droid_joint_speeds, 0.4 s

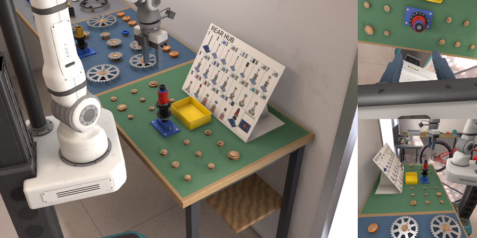R joints -33 -7 130 0 57 1, 328 174 293, 0 -1 -100, 53 -85 1, 50. Torso joints 536. Camera 106 -1068 1023, 19 77 -61, 97 -26 -3

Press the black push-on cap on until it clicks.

done
